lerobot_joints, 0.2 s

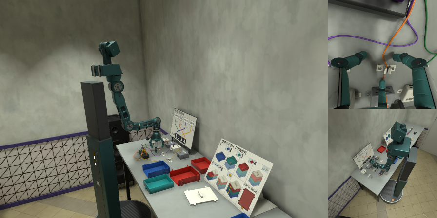R joints 15 5 89 -27 -111 -72, 359 -93 24, 3 19 -98, 64 75 16, 86, tips 0 -49 154, 32 18 153, -58 34 153. Torso joints 781. Base. Camera -808 -1590 825, 64 74 -23, 75 -66 -6
{"j1.pos": 14.6, "j2.pos": 5.0, "j3.pos": 89.2, "j4.pos": -27.2, "j5.pos": -110.6, "j6.pos": -72.5, "grip.pos": 58, "thumb_x.pos": 0.0, "thumb_y.pos": -49.3, "thumb_z.pos": 153.6, "index_x.pos": 31.8, "index_y.pos": 18.4, "index_z.pos": 152.6, "middle_x.pos": -58.3, "middle_y.pos": 33.7, "middle_z.pos": 152.8, "t1.pos": 781.1, "forward.pos": 0.0, "left.pos": 0.0, "turn_left.pos": 0.0}

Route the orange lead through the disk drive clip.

{"j1.pos": 13.9, "j2.pos": 3.9, "j3.pos": 90.2, "j4.pos": -22.6, "j5.pos": -113.1, "j6.pos": -62.6, "grip.pos": 60, "thumb_x.pos": 0.0, "thumb_y.pos": -54.6, "thumb_z.pos": 155.5, "index_x.pos": 31.8, "index_y.pos": 18.8, "index_z.pos": 153.2, "middle_x.pos": -58.3, "middle_y.pos": 33.7, "middle_z.pos": 152.3, "t1.pos": 781.1, "forward.pos": 0.1, "left.pos": 0.0, "turn_left.pos": 0.0}
